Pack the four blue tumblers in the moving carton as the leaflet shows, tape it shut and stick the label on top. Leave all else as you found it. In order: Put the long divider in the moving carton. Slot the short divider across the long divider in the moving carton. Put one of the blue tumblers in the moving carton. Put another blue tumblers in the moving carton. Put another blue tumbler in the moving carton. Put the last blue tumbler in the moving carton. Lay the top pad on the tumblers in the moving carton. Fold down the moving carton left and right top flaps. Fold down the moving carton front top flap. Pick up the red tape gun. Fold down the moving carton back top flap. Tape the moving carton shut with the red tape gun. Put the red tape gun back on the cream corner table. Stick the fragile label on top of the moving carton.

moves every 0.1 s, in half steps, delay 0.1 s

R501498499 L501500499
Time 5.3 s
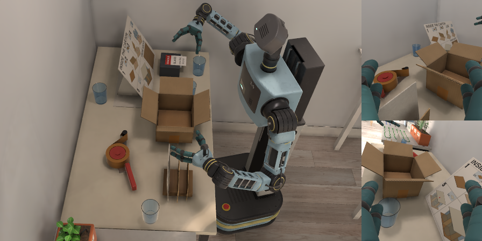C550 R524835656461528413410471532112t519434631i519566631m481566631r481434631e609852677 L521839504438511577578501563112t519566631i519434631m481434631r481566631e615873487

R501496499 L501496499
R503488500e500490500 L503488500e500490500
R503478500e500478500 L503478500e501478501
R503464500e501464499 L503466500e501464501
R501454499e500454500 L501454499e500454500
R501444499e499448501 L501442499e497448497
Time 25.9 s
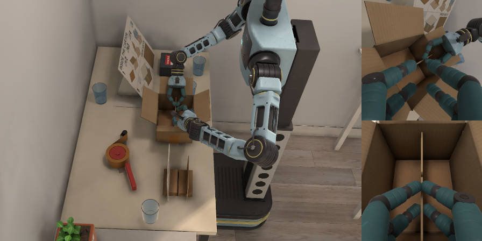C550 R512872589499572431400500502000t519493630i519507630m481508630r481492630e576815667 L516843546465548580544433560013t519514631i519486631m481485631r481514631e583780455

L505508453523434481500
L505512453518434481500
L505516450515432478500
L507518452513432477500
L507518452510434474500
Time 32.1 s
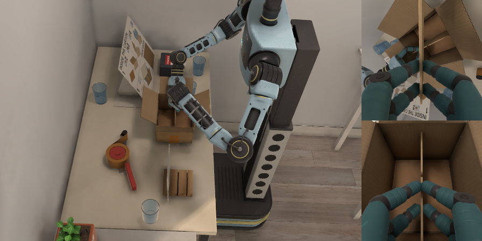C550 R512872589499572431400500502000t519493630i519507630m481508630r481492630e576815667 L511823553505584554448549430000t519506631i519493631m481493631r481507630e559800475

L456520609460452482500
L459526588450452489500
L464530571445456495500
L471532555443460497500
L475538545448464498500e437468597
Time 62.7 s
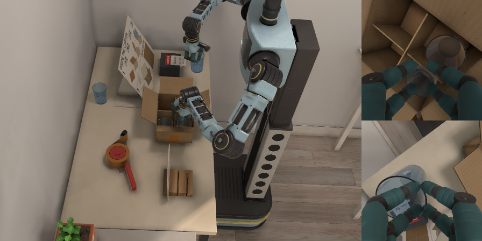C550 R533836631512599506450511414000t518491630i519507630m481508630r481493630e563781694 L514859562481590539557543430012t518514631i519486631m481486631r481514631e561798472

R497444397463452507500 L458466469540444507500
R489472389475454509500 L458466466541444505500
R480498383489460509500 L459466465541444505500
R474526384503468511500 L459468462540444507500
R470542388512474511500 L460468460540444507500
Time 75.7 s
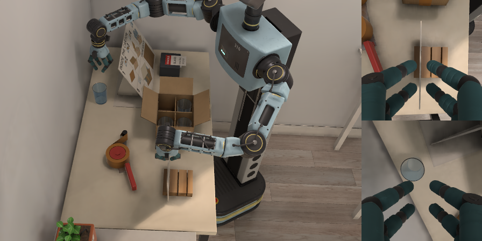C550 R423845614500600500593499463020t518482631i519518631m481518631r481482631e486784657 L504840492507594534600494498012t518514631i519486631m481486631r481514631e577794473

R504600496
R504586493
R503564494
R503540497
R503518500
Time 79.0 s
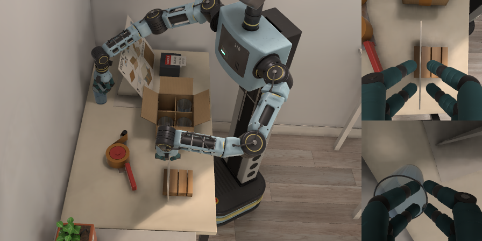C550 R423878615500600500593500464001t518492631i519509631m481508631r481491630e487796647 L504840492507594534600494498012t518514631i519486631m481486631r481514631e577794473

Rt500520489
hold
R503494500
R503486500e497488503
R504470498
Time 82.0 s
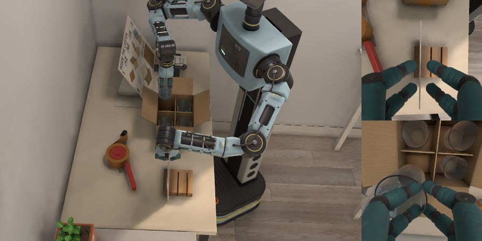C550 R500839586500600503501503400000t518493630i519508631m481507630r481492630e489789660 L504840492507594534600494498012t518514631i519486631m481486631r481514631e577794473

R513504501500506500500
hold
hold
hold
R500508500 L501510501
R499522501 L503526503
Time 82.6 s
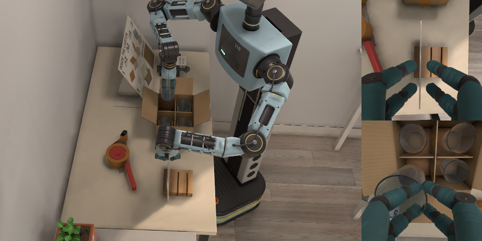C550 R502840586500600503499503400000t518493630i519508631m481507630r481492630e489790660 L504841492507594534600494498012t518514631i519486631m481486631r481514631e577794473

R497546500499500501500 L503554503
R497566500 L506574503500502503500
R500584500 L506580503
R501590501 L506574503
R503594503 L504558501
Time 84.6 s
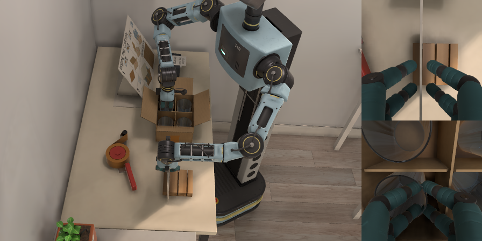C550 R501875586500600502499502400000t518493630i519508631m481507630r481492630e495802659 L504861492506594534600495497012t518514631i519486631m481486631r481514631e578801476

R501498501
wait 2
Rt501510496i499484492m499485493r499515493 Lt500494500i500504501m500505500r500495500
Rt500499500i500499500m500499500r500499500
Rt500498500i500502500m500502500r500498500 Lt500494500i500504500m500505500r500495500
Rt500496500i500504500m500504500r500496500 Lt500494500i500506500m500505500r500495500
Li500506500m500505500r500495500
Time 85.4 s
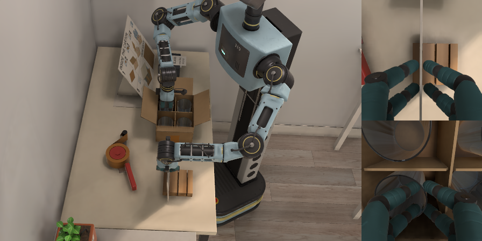C550 R501875586500600502499502400004t518490631i519510631m481509631r481489631e495801659 L504861492506594534600495497003t518508631i519489631m481490631r481509631e578801476

Lt500499500m500501500r500495500
Lt500494496i500508496m500509496r500492496
Rr500501499 Lt500488493i500517490m500517491r500484491
Lt500483490i500523485m500524486r500478486
Rr500501500
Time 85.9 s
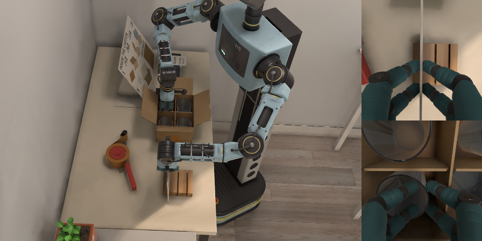C550 R501875586500600503499503400009t518488631i519513631m481512631r481487630e495802659 L504861492506594534600495497000t518506631i519492631m481492631r481506631e577801476

R502498504 Lt500485492i500522487
hold
R502490507 L501492501
R502478507 L501482501
R500458506497502500500e490478510 L500460503496498504500
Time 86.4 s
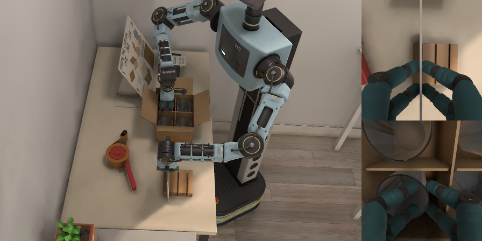C550 R501874587500600502499502400009t518488631i519513631m481512631r481488630e495801660 L504861492506594534600495497000t518505630i519492631m481492631r481506630e578801476

R499436507497504500500 L500436506488498508500
R491426516492514500500t500499500i500501500m500501500r500499500 L502422510475496515500
R481432529482530499500 L506420517460496523500
R470442541472544498500t501499500m500502500r500498500 L508426527450494530500
R462448550467552497500t501499500 L509432538446492535500
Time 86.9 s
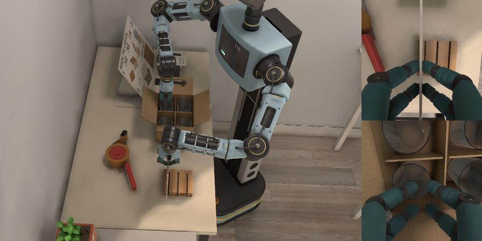C550 R498861590499600495487494401011t518487631i519514631m481513631r481487630e496791671 L504847493495598517600506499000t518505630i519492631m481492631r481506630e584797471

R457448553466554493500 L502436554452490543500
R454448550465554484500 L496442572461490551500e508496497
R454448544466550474500 L492448591473490559500
R452448540466548466500 L489456607485492563500
R450446536466546463500r500500501 L487462617497496562500
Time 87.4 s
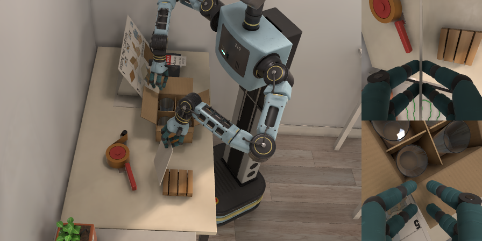C550 R489849601503595469447475419012t519486631i519514631m481514631r481486631e508772689 L503833507458589484591542500000t518505630i519492631m481492631r481506630e586797471

R447448533467544462500 L486468621504500561500
R449450529466544460500 L489472624509504555500
R451454523467544459500 L492476623515508549500e479546540
R453456519467544459500 L498478623519512542500e480542539
R455460513467542459500 L502482622524516536500e485540540
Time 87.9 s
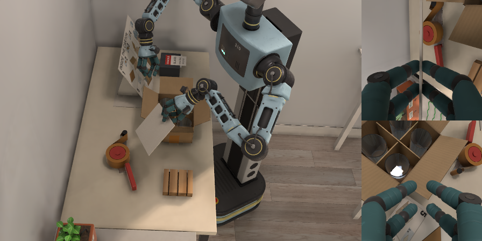C550 R478839607513582445419477446012t519486631i519514631m481514631r481486631e514764693 L500827532427567487568574503000t518505630i519492631m481492631r481506630e582806477

R456464509469540460500 L504486616527518530500e490538537
R461466504469538463500 L507488607525520526500
R468472503475534468500 L506490588521518519500
R479480502482524478500 L505494562515514514500t500486493i500523487m500523486
R489488500490514488500 L504496537509508508500
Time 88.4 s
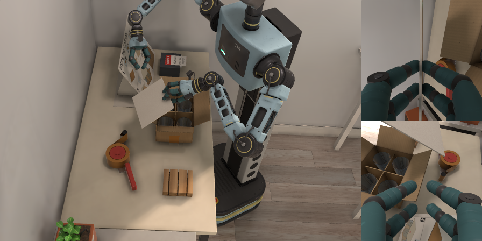C550 R468830609514561422402496480012t519486631i519514631m481514631r481486631e516764694 L500823559413549509550586511000t518505630i519492631m481492631r481506630e579815487

R499494499494506495500 L505498515504504504500
hold
hold
hold
hold
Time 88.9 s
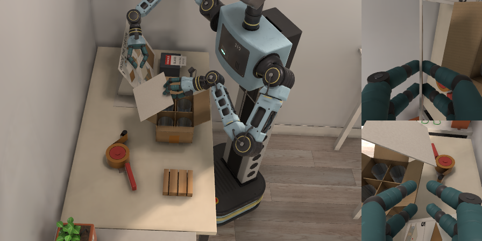C550 R467829609513557419401500484012t519486631i519514631m481514631r481486631e516764694 L500823563412546513548587512000t518505630i519492631m481493631r481506630e579816488

hold
R504498498 L501500499
hold
hold
L503498497
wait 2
B499501499
B493506491
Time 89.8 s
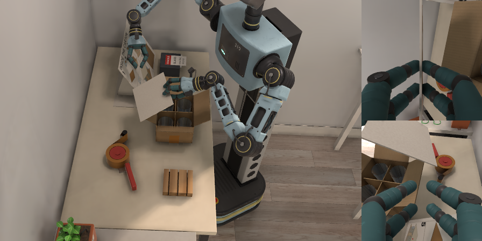C550 R467829609513557419401500484012t519486631i519514631m481514631r481486631e516764694 L500823562412546513548587512000t518505630i519492631m481493631r481506630e580816488

R504498498 B483515476
B472525460
B463533448
B459537443
B461537445
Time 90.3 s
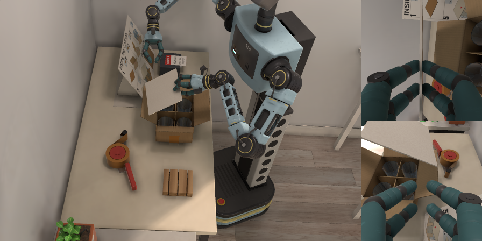C550 R492829622500557418400499499012t519486631i519514631m481514631r481486631e553763699 L518822571415546526549587504000t518505630i519492631m481493631r481506630e585816485

B467531452
B476522464
B487511481
R492506503500500497500
L493502505
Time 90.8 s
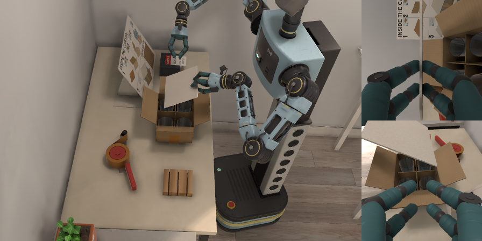C550 R511829628491557419401499511012t519486631i519514631m481514631r481486631e579764698 L531822575419546536549587499000t518505630i519492631m481493631r481506630e587816483

hold
hold
hold
Lt500487494i500523486m500523486
hold
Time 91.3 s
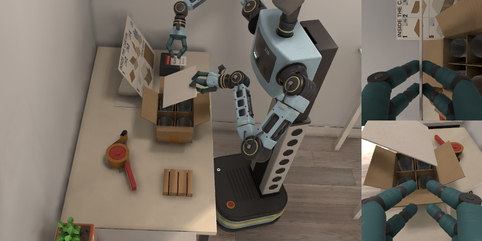C550 R510829629492557419401500510012t519486631i519514631m481514631r481486631e579764698 L530823575419546536549587499000t518505630i519492631m481493631r481506630e587816483

hold
hold
hold
hold
L506512497
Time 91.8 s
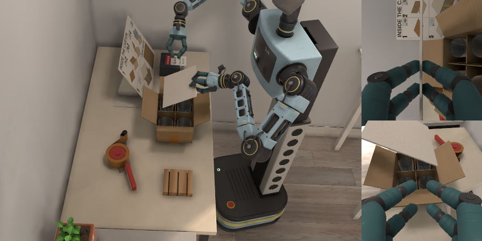C550 R510829629492557419401500510012t519486631i519514631m481514631r481486631e579764698 L530823576419546535549587499000t518506631i519492630m481493630r481506630e587816483

L503530497
L503560497499500501500
L503584494
L503596494500500503500e534516493
L501594493500500503500e527512498
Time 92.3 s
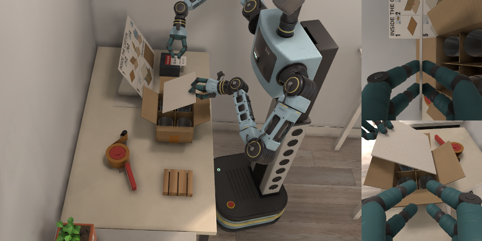C550 R510829629492557419401500510012t519486631i519514631m481514631r481486631e579764698 L530834575418546535549587499000t518506631i519492630m481493630r481506630e591818482

L494576495
L486560495
L480548498
L479542499
L482536499
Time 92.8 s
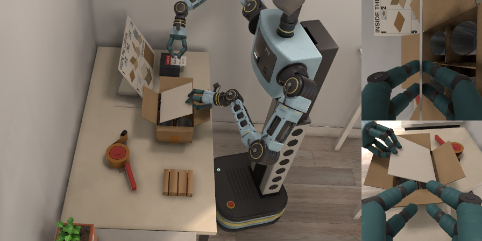C550 R510829629492557419401500510012t519486631i519514631m481514631r481486631e579764698 L526851575418545535548588499000t518506631i519492630m481493630r481506630e595820483

L486530498
L493518499
hold
hold
L503500497
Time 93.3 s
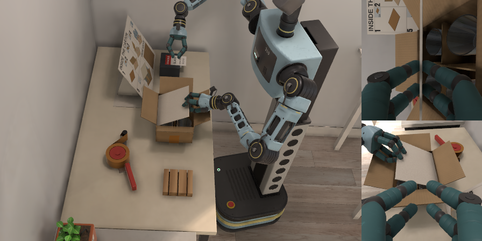C550 R510829629492557419401500510012t519486631i519514631m481514631r481486631e579764698 L524855575418545535548588499000t518506631i519492630m481493630r481506630e595821484

hold
Rt500494500i500506500m500506500r500494500 Lt500490495i500518490m500518490r500484491
Rt500488500i500512500m500512500r500488500 Lt500497498i500506497m500506497r500494497
Lt500501500i500499500m500499500r500501500
Lt500503500i500497500m500497500r500503500
Lt500505500i500495500m500495500r500505500
Lt500511500i500491500m500491500r500510500
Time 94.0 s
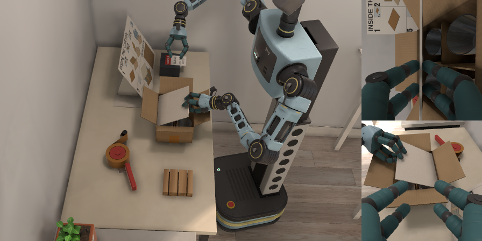C550 R510829629492557419401500510035t519474631i519525631m481526631r481475632e579764698 L524855575418545535548588499004t518509631i519489631m481490631r481509631e595821484

Lt500509500i500493500m500493500r500508500
Lt500505500i500496500
L504498498
R499502504506498503500 L511492500
R493506510513494507500 L523486499e501498496
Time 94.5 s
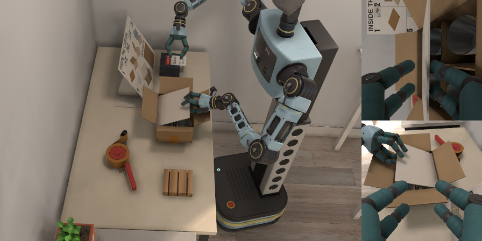C550 R510829629492558419401500510035t519474631i519526631m481526631r481474632e579764698 L525854575418545535548588499018t518517631i519483631m481483631r481517631e596821484

R487512523526488513500 L534482499e505498491
R477520533538482518500 L540476498e510498490
R470538541545476520500 L544464500e511498491
R465560541542470514500 L542454496500498500500
R469586528527468500500 L529458486506494497500
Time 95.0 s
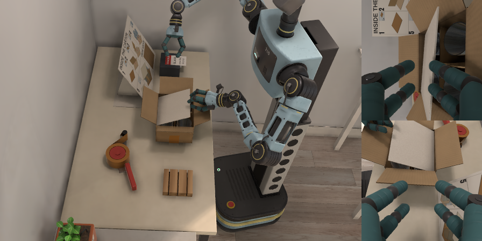C550 R504837637495576435401488493035t519474631i519526631m481526631r481474632e574768697 L533848574418545535548588499018t518517631i519483631m481483631r481517631e598821481

R478606509508474488500 L512472475512488492500
R502614483487494482500 L487494455525480485500
R524610462471518484500 L471512437536472479500
R542598452463534487500 L466518428547464476500
R546582453463540493500 L469512428551462474500e527486471
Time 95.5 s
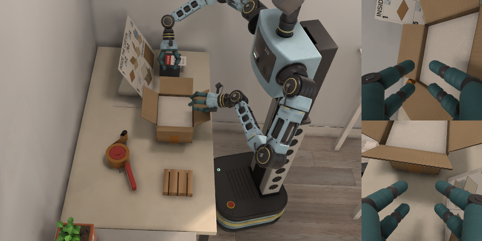C550 R505860633504569428400497492036t519474631i519526631m481526631r481474632e566782692 L530847564419549531557579525018t518517631i519483631m481483631r481517631e603819476

R538562465472534495500 L473502432554460474500e526486472
R526542475480526498500 L476494437554460477500e526486475
R512522487489514498500 L481492441554460477500
R508508494 L484492444554460477500
L487494447554460477500
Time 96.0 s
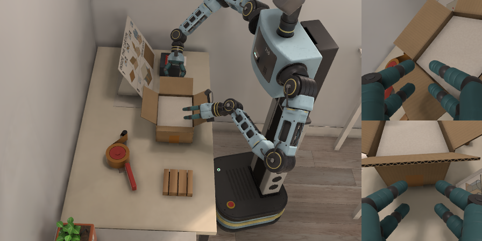C550 R509869628492557418400500510036t519474631i519526631m481526631r481474632e568786691 L524847550420553528555546569018t518517631i519483631m481483631r481517631e609816470

L488494448554460477500
L490496452551462477500
L491498456547464478500
L493500466536472484500
L496500477524480489500
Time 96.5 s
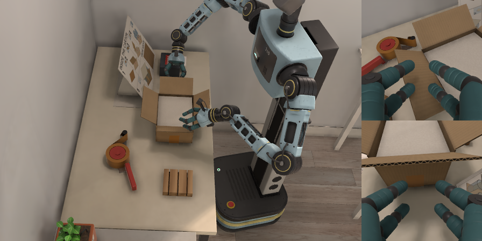C550 R510869628492557418400500510036t519474631i519526631m481526631r481474632e568786691 L521846540422557527537506593018t518517631i519483631m481483631r481517631e615815468

L501500487513490495500
hold
hold
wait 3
R500500500
hold
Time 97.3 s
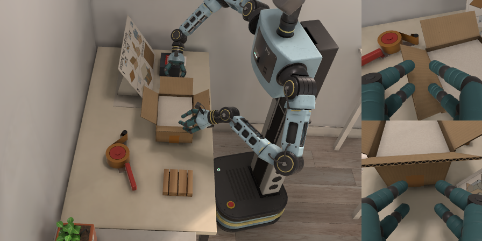C550 R510869628492557418400500510036t519474631i519526631m481526631r481474632e568786691 L521846539422557526532500595018t518517631i519483631m481483631r481517631e616815468

hold
R501498499
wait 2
R502500486 Lt500513500i500487500m500488500r500513500
R502498474 Lt500525500i500475500m500476500r500525500
R503486465 Lt500534500i500465500m500465500r500535500
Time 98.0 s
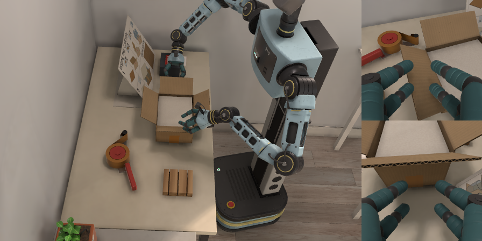C550 R509869626492557418400500510036t519474631i519526631m481526631r481474632e567787691 L521846539422557526533500595039t518528631i519473631m481474631r481527631e616815468

R503468462501502501500 Lt500534500i500462500m500462500r500537500
R504448460
R503436456 L501500499t500514499
R502438448 L501510501i500494499
R502448436 L502522507e496508507
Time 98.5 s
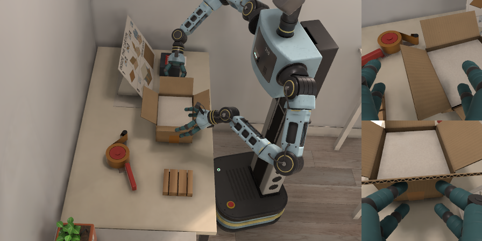C550 R509861618491558419401499511036t518474631i519526631m481526631r481474632e568783692 L521846539422557526533500595110t518563631i519437632m481437632r481562632e616815468

R503466423 L502540515e495516517
R502484415 L501548525501500499500
R502502409 L502536540
R501516408e462540465 L502512554504500498500
R503530418e462540462 L504482564508500500500
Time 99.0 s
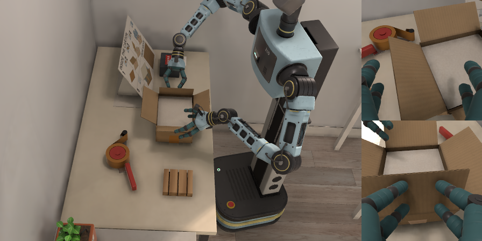C550 R509856601491558419401500511035t519474631i519526631m481526631r481474632e564785690 L521854545423558527532500595112t518564631i519436631m481436631r481563631e615819472

R502538433500500500500e466536463 L504460569513500501500
R501528455 L503454573518500501500
R498508479r500498500 L503460579521500501500m500506502
R490476505 L502474586524500500500m500509504
R480448522500502500500r500498500 L502492589524500500500m500511504e487528559
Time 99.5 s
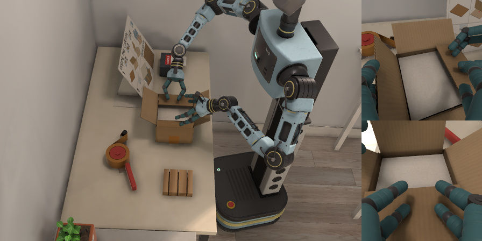C550 R508860590492558419401500510035t519474631i519526631m481526631r481474631e558791684 L521846563423554533532487594112t518564631i519436631m481431629r481563631e611827485

R456430522504510501500 L502512583m500509503
R431426510508516500500 L504532572503500500500m500508503
R408436491511522500500r500500501 L505550551486502501500m500508503
R393450480513524498500 L503560530476502500500m500507502
R386474476508520500500r500501500 L502566513473500500500e490506529
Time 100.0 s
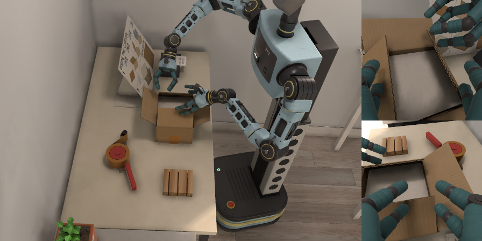C550 R494847592484562423402500520035t519474631i519526631m481526631r481473631e556786685 L521852577422553534532487594112t518564631i519436631m481437632r481564631e609831496

R390498477506514500500 L502568504479500499500
R414526483 L501558499487500499500
R446542488 L504546496493500499500m500499500
R483546492 L503530494496500499500m500497499
R513538495 Lm500495499
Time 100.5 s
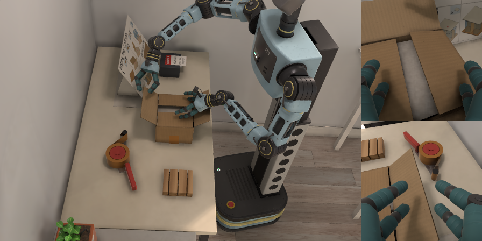C550 R475851588479564426404500527035t519474631i519526631m481526631r481474631e545791672 L521864578422557527532499595112t518564631i519436631m481443633r481564631e609833501

R540510498e512492519 Lm500493498
R559484501e520472537 Lm500492498
R576466500 Lm500492498
R588466499m500496500 Lm500492498r500501500
R595478498 Lm500493498
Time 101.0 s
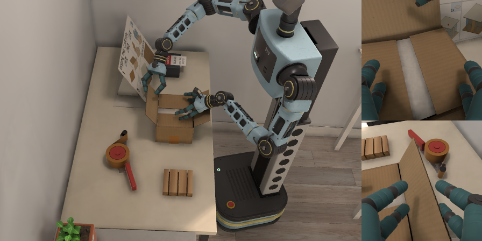C550 R487848588478564427404499528035t519474631i519526631m481530632r481474631e550786679 L521865578423557527532499595112t518564631i519436631m481437632r481564631e609832501

R598496498m500495499 L503504494m500494498
R593516496m500494499 L508500494
R586538498m500493499 L514492491m500496498
R573558497 L528480488
R559568498m500494499 L539468484m500499499
